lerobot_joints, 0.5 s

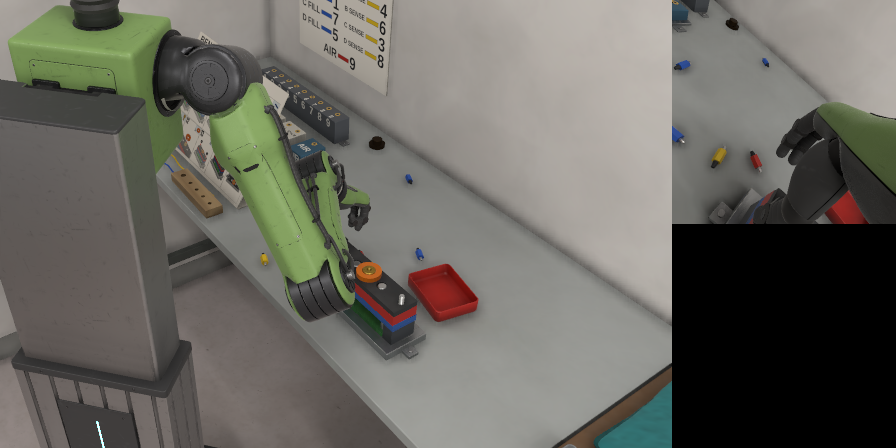R joints -24 30 128 -75 50, 346 -301 125, 0 0 -100, 86 -50 0, 56, tips 20 9 125, 24 80 125, 6 80 125, -10 40 66. Torso joints 835. Base. Camera -887 -542 1085, 78 16 -60, 22 -98 2
{"j1.pos": -24.5, "j2.pos": 30.2, "j3.pos": 128.5, "j4.pos": -75.0, "j5.pos": 50.2, "grip.pos": 58, "thumb_x.pos": 20.3, "thumb_y.pos": 9.0, "thumb_z.pos": 124.7, "index_x.pos": 24.0, "index_y.pos": 79.8, "index_z.pos": 125.1, "middle_x.pos": 6.3, "middle_y.pos": 80.1, "middle_z.pos": 125.0, "ring_x.pos": -9.8, "ring_y.pos": 39.8, "ring_z.pos": 65.6, "t1.pos": 835.1, "forward.pos": 0.0, "left.pos": 0.0, "turn_left.pos": 0.0}

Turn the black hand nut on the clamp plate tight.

{"j1.pos": -21.8, "j2.pos": 31.4, "j3.pos": 125.8, "j4.pos": -77.2, "j5.pos": 54.0, "grip.pos": 45, "thumb_x.pos": 12.6, "thumb_y.pos": 21.3, "thumb_z.pos": 123.8, "index_x.pos": 24.0, "index_y.pos": 79.8, "index_z.pos": 125.1, "middle_x.pos": 6.5, "middle_y.pos": 79.5, "middle_z.pos": 125.0, "ring_x.pos": -9.8, "ring_y.pos": 39.9, "ring_z.pos": 65.3, "t1.pos": 835.1, "forward.pos": 0.0, "left.pos": 0.0, "turn_left.pos": 0.0}
